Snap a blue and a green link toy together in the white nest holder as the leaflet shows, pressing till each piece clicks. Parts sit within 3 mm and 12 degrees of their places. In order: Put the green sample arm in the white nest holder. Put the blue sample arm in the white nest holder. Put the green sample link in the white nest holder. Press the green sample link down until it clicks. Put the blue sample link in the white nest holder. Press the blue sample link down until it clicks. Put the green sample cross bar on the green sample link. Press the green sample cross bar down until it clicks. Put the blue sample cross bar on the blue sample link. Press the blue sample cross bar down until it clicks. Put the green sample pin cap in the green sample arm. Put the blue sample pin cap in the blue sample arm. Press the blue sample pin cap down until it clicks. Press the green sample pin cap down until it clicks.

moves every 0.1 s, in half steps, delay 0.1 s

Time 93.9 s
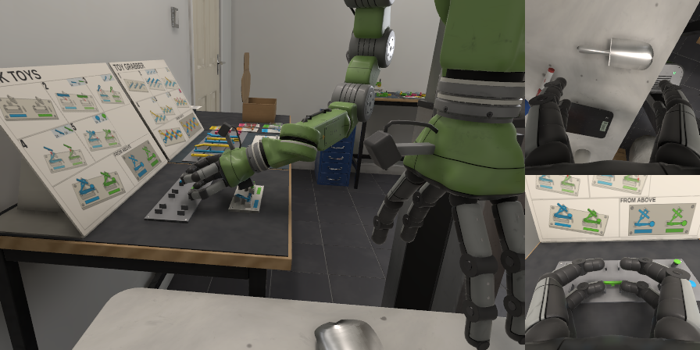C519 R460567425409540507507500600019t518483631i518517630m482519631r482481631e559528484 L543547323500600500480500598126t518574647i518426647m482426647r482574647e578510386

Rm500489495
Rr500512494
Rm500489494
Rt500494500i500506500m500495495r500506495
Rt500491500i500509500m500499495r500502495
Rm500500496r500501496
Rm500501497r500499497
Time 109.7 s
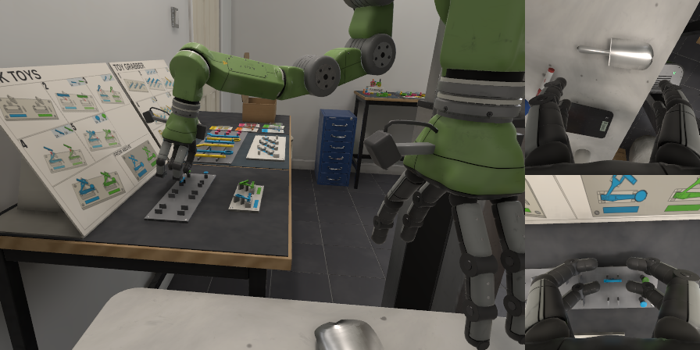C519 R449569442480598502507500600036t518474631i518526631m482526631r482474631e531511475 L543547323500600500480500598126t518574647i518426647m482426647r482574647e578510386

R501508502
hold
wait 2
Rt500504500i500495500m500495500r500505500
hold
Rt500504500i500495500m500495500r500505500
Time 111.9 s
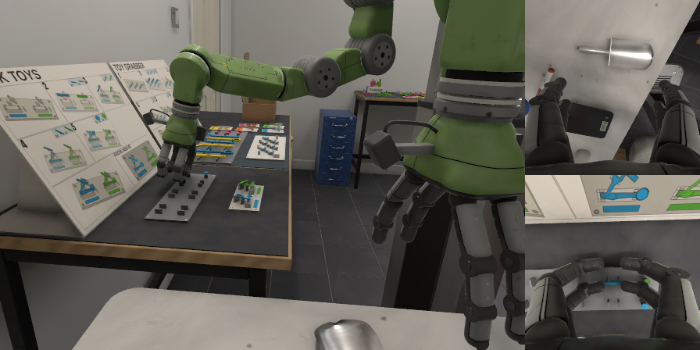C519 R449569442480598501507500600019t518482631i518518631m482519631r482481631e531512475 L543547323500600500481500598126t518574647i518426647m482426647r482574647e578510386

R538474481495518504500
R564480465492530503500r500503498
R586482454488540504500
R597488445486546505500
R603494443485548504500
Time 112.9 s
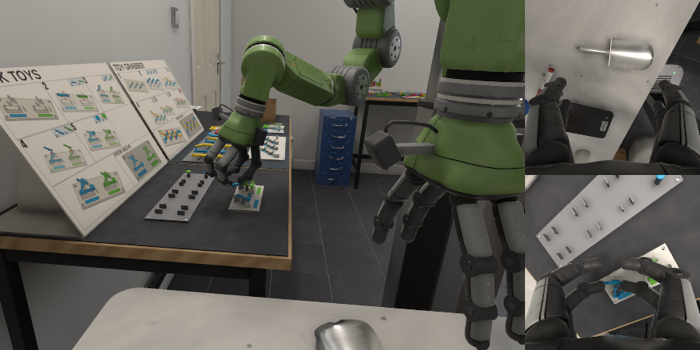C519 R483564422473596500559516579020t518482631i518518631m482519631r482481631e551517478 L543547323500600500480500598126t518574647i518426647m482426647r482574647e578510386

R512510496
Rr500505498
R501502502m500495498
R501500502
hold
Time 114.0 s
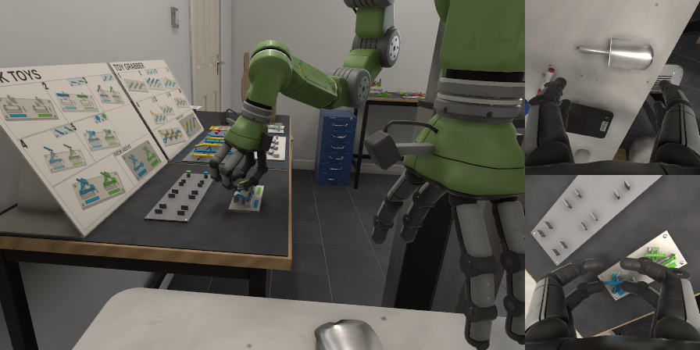C519 R485566421473596500562518576020t518482631i518518631m482519631r482481631e553518478 L543547323500600500481500598126t518574647i518426647m482426647r482574647e578510386

hold
Rr500507497
hold
Rm500493497
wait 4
Rm500492497r500508497
hold
hold
Rm500492496r500508496
hold
R501504502
R502508503501502502500m500491496r500509496
R502510503
R502508503
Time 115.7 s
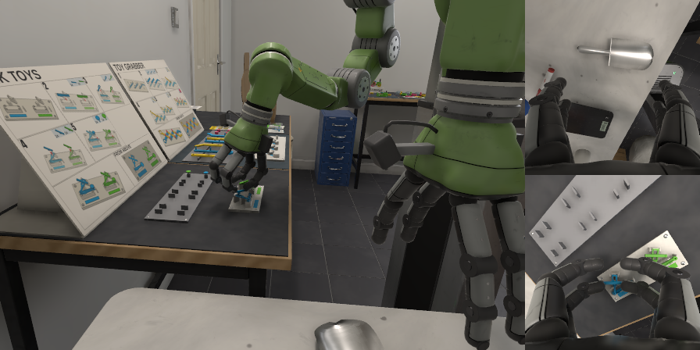C519 R486567421472596500562518576020t518482631i518518631m482519631r482481631e553518478 L543547323500600500481500598126t518574647i518426647m482426647r482574647e578510386

R502506503502500499500r500509495
R502502503503500498500
R502502503509500493500m500491495
R500502500517500486500m500490495
R498502497519500485500r500510495
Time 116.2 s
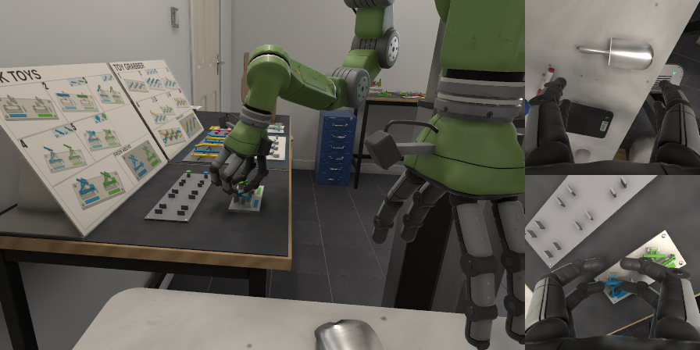C519 R486568421476597505563512577020t518482631i518518631m482519631r482481631e552518477 L543547323500600500480500598126t518574647i518426647m482426647r482574647e578510386

R499500498514500489500
R500498500508500494500
Rr500511495
hold
hold
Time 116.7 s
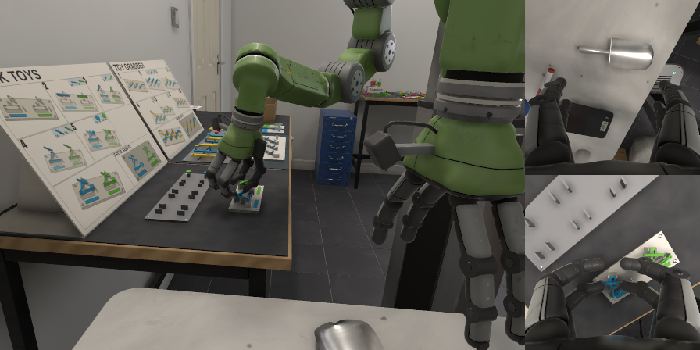C519 R486568421483598514563500577019t518482631i518518631m482519631r482481631e546514471 L543547323500600500481500598126t518574647i518426647m482426647r482574647e578510386

R501500502
Rr500512495
hold
Rm500490496
Rt500495500i500505500m500494496r500507495
Rt500492500i500508500m500499496r500503495
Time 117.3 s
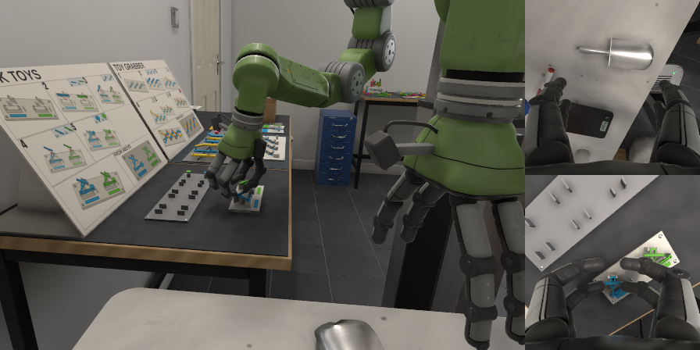C519 R486568421483598514563500577019t518482631i518518631m482519631r482481631e546514471 L543547323500600500480500598126t518574647i518426647m482426647r482574647e578510386

Rm500500496r500501496
Rm500501497r500500497
Ri500502500m500501499r500498499
Rm500502500r500497500
Rm500504502r500495502
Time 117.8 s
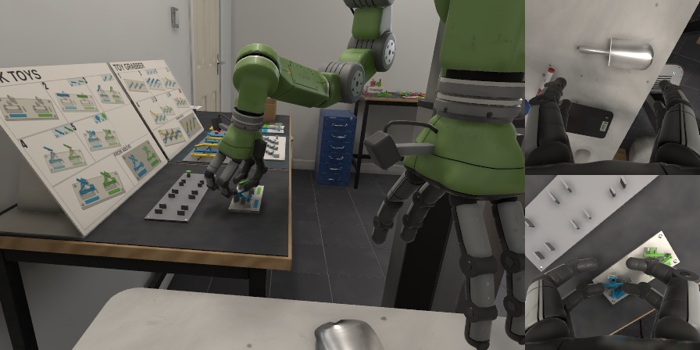C519 R486569421483598514563500577035t518474631i518525631m482521627r482481627e546514471 L543547323500600500481500598126t518574647i518426647m482426647r482574647e578510386

Rm500505503r500495503
Rr500496503
hold
hold
R501492502
R500488500
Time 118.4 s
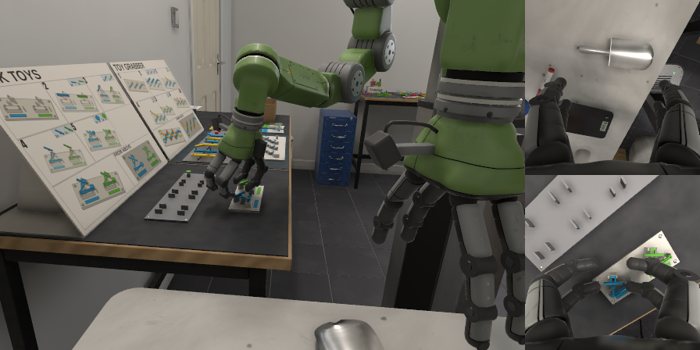C519 R486569421483598514563500577036t518474631i518526631m482526630r482475630e546514471 L543547323500600500481500598126t518574647i518426647m482426647r482574647e578510386

R491488492499500498500
R484494482
R482498481
R488502484
R495504494
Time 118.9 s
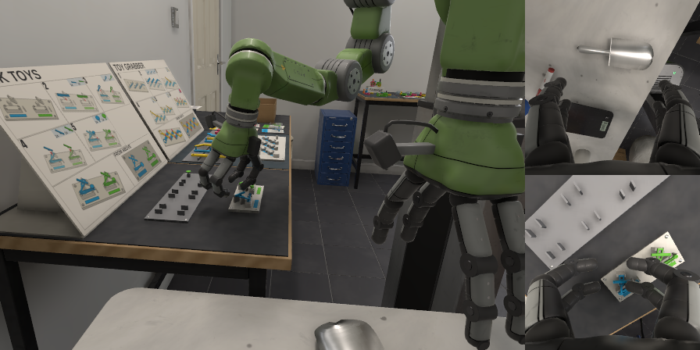C519 R483567418484598513564500577036t518474631i518526631m482526630r482475630e543513467 L543547323500600500480500598126t518574647i518426647m482426647r482574647e578510386

R500506500
R501510502
R502514503
R501518504
R501520504m500502502
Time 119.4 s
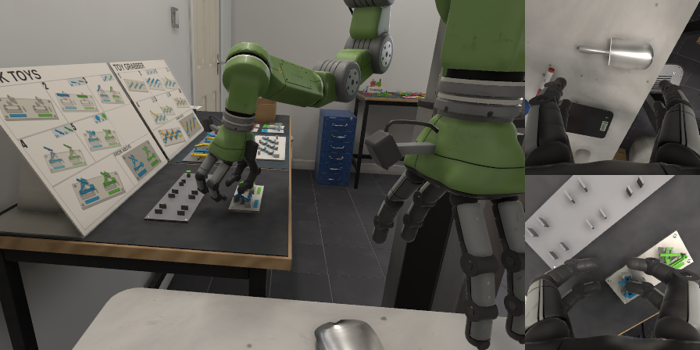C519 R482569417484598513563500577036t518474631i518526631m482525629r482475630e542514466 L543547323500600500480500598126t518574647i518426647m482426647r482574647e578510386

R501518504m500503504
Rm500503505
R501514504m500504506
Rm500505507
Rm500505508
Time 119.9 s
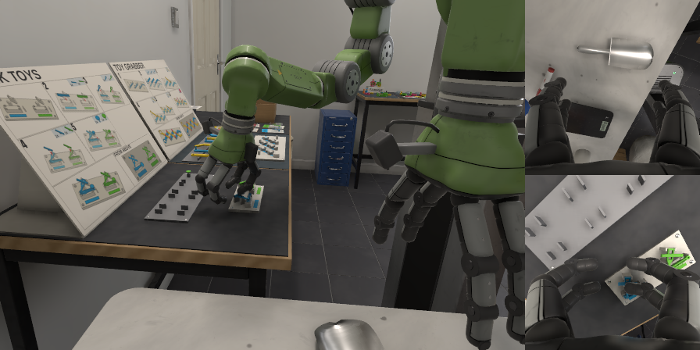C519 R482570416484598513563500577036t518474631i518526631m482524626r482475630e542514466 L543547323500600500481500598126t518574647i518426647m482426647r482574647e578510386

Rm500506508
Rm500506509
Rm500507509
hold
Rm500508508
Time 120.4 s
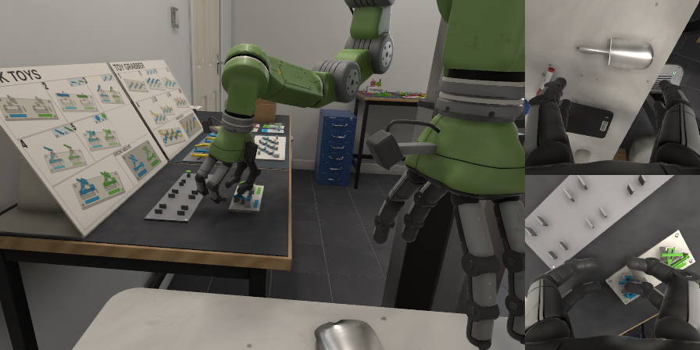C519 R482569416484598513563500577036t518474631i518526631m482524629r482475630e542514466 L543547323500600500481500598126t518574647i518426647m482426647r482574647e578510386

R502518506m500508508
R502510506m500509508
R502502506m500509508
R502496506m500510508
R502492506m500510506
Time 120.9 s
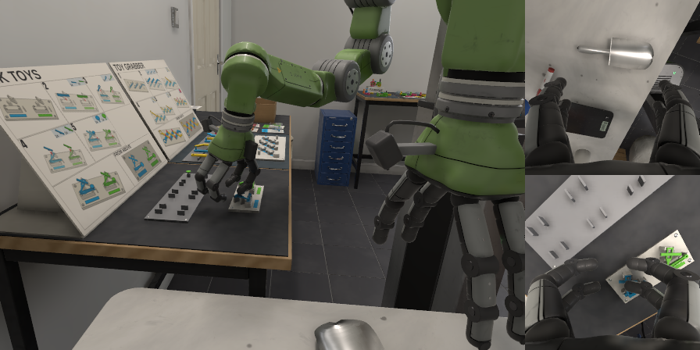C519 R482568416485598513564500577036t518474631i518526631m482524631r482475630e542513466 L543547323500600500480500598126t518574647i518426647m482426647r482574647e578510386

hold
R502500506m500507502
R501502504m500504500
Rm500502499
R500502503500498500500t500501500i500499500m500508501r500501500
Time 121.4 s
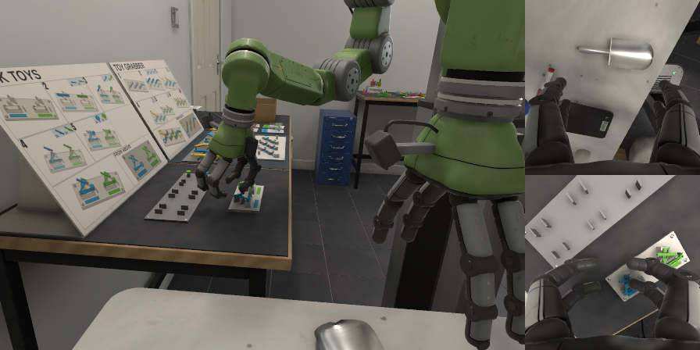C519 R482567417484598513564500577036t518474631i518526631m482532636r482475630e542513466 L543547323500600500481500598126t518574647i518426647m482426647r482574647e578510386

R489498516500486497500t500505500i500495500m500498496r500505500
R471492535499466496500t500504500m500491496
R452490555499444493500i500495500m500488496r500505500
R438490571499428488500t500501500i500495500m500491498r500505500
R433492577500420487500t500501500i500496500m500494499
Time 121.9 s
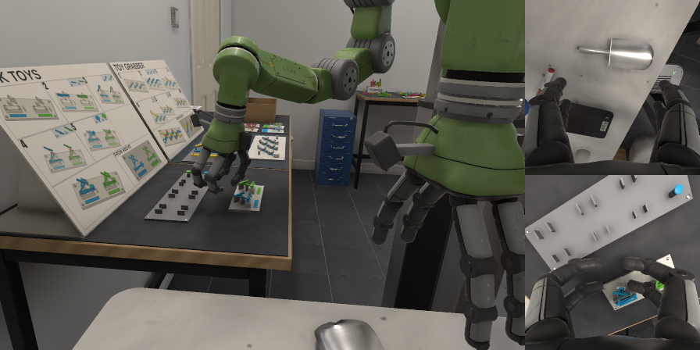C519 R476566422485598510545498589027t518478631i518521631m482527631r482479630e541512470 L543547323500600500481500598126t518574647i518426647m482426647r482574647e578510386

R432494578500418487500t500502500m500495500
R433496577502418486500t500503500m500495500
R435498576500418487500t500504500m500496500
R444500569500426487500t500500499i500497499m500498499r500503499
R455500560500436490500t500499500i500499500m500499500r500500501
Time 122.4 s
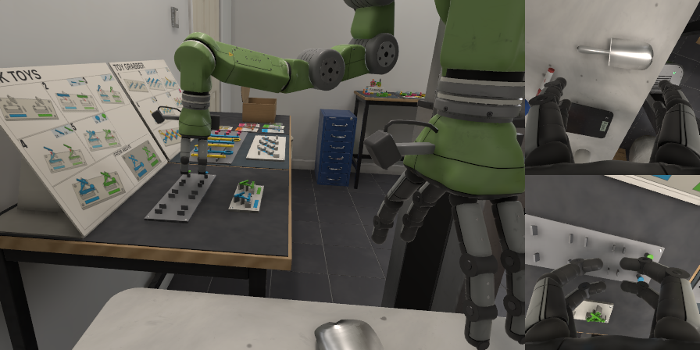C519 R459565442494600501475497597020t518482631i518517631m482518631r482483630e532507475 L543547323500600500480500598126t518574647i518426647m482426647r482574647e578510386

R467500546501452494500t500500499i500498499m500498499r500501499
R479502532500468497500t500504499i500496498m500495498r500504498
R491502517500484497500t500502500i500501500m500500501r500499500
Rt500501501i500502501m500501501
hold
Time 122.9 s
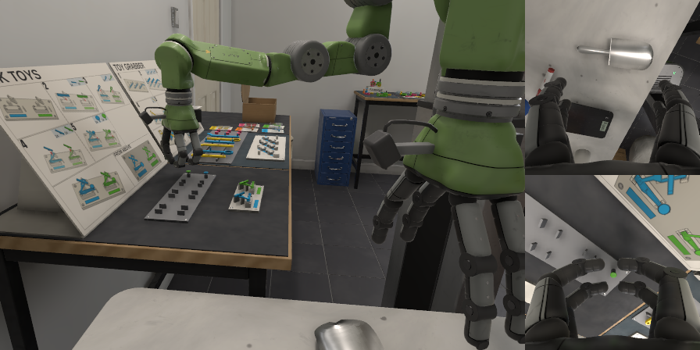C519 R451566452500600500440500580014t518484629i518514629m482515629r482486629e524503477 L543547323500600500481500598126t518574647i518426647m482426647r482574647e578510386

hold
hold
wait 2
R500510500
R500522500
R501526502
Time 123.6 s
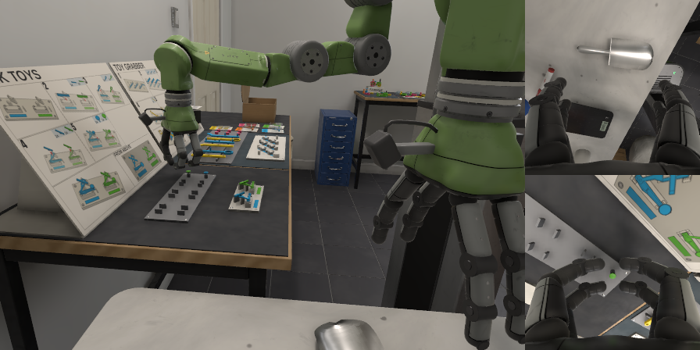C519 R451567452500600500440500580017t518483631i518517630m482517630r482483630e524503477 L543547323500600500481500598126t518574647i518426647m482426647r482574647e578510386

R501520502
R501514502
R503508500
hold
hold
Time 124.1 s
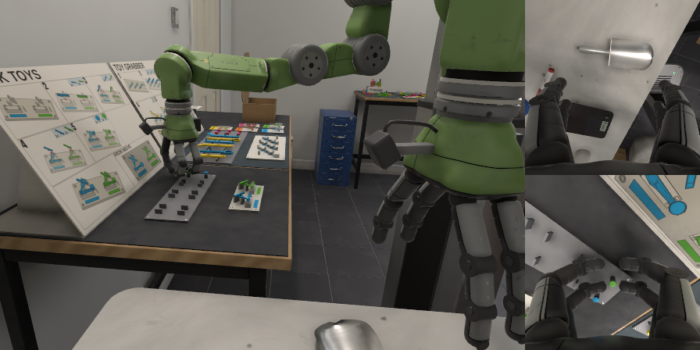C519 R451572452500600500440500580017t518483631i518517630m482517630r482483630e524505477 L543547323500600500481500598126t518574647i518426647m482426647r482574647e578510386

R501500502
hold
Rt500503500i500497500m500497500r500502500
Rt500505500i500495500m500495500r500505500
Rt500505500
Rt500504500i500495500m500495500r500505500
Rt500503500i500495500m500495500r500505500
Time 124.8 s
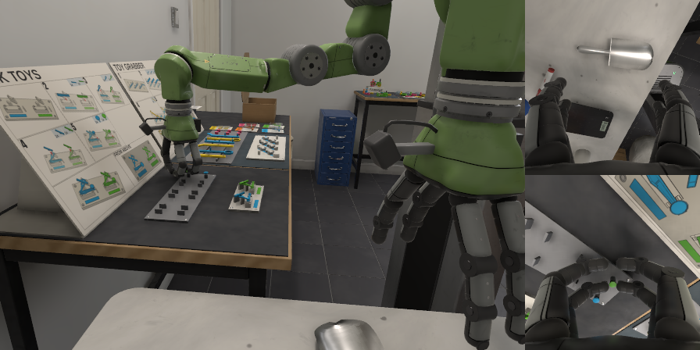C519 R451572452500600500440500580008t518488630i518512630m482512630r482487630e524505477 L543547323500600500481500598126t518574647i518426647m482426647r482574647e578510386

Rt500503500i500495500m500495500r500505500
Rt500504500i500495500m500500499r500499500
Rt500504500i500495500m500501500r500499500
Rt500504500i500497500
Rt500500499i500498498m500497499r500504499
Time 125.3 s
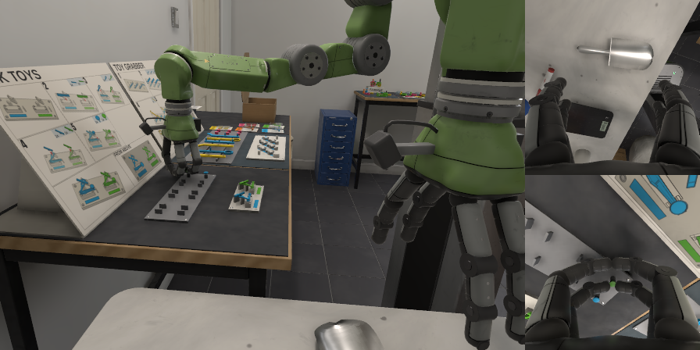C519 R451572452500600500440500580000t518493631i518506631m482511631r482488631e524505477 L543547323500600500480500598126t518574647i518426647m482426647r482574647e578510386

Rt500500498i500497497m500495498r500505498
hold
hold
R501496502i500498499
R501492502
R501486502
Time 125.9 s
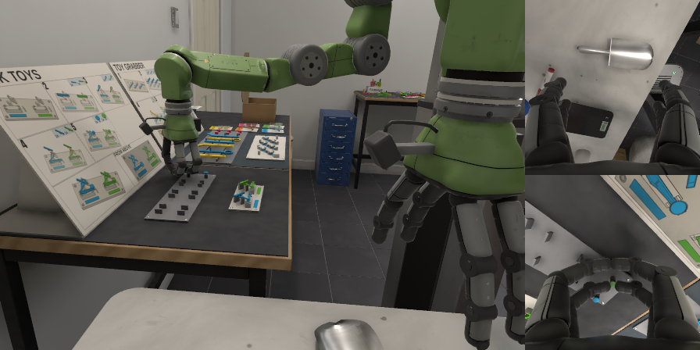C519 R451571452500600500440500580000t518492630i518505630m482511631r482489631e524505477 L543547323500600500480500598126t518574647i518426647m482426647r482574647e578510386

R501482502
R501476502
R503472500
R501480502
hold
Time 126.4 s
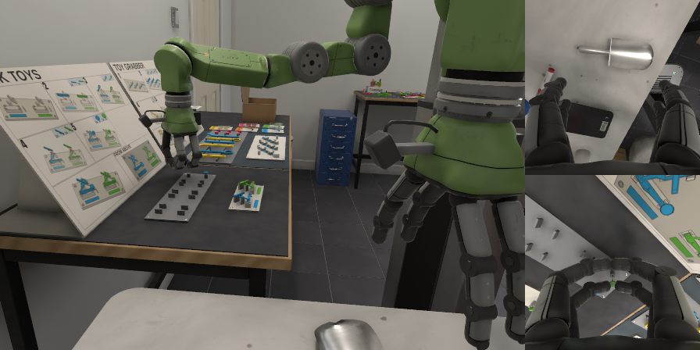C519 R451567452500600500440500580000t518492630i518505630m482510631r482489631e524503477 L543547323500600500480500598126t518574647i518426647m482426647r482574647e578510386

hold
hold
R529492492506500505500
R561486480513502510500
R592488469518504514500
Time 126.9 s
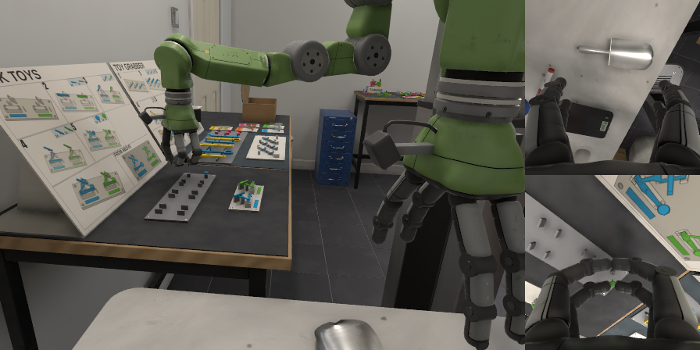C519 R453565451499600501440498580000t518492630i518505630m482510631r482489631e526503477 L542547323500600500481500598126t518574647i518426647m482426647r482574647e578510386

R609492461522506516500
R618498459526508518500e584528503
R613504460526508518500e569536504 Le499500498
R600510465523506513500
R582510472517506509500
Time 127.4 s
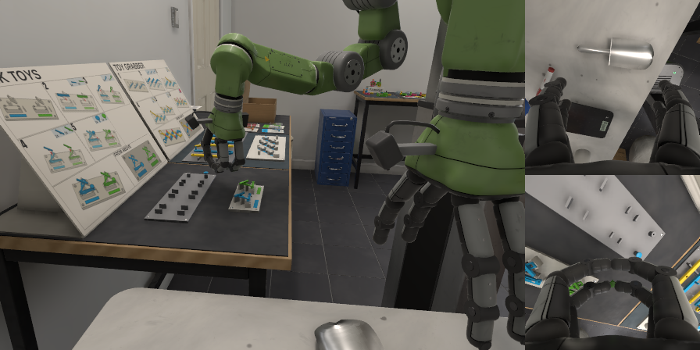C519 R478564442485597521447474580000t518492630i518505630m482510631r482489631e547509478 L543547323500600500480500598126t518574647i518426647m482426647r482574647e578510386

R561510480513504507500
R541510488508504504500
R521510494504502502500
R507510499
R501506502
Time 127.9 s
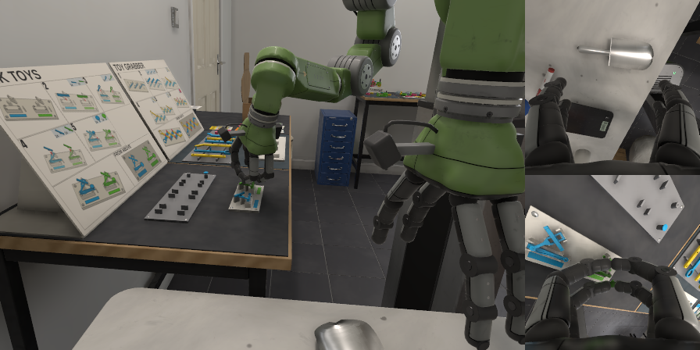C519 R492566438480593532451462579000t518492630i518505630m482510631r482489631e553511478 L543547323500600500481500598126t518574647i518426647m482426647r482574647e578510386

hold
hold
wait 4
R501502502
R501506502
R501506502
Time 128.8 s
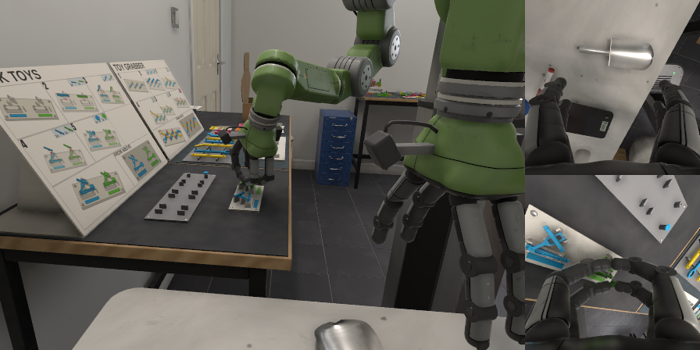C519 R492568438480593532451462579000t518492630i518505630m482510631r482489631e553511478 L543547323500600500481500598126t518574647i518426647m482426647r482574647e578510386

R501506502
R501502502499500498500
R501500502495500496500
R501500504485500491500
R499500506476500486500
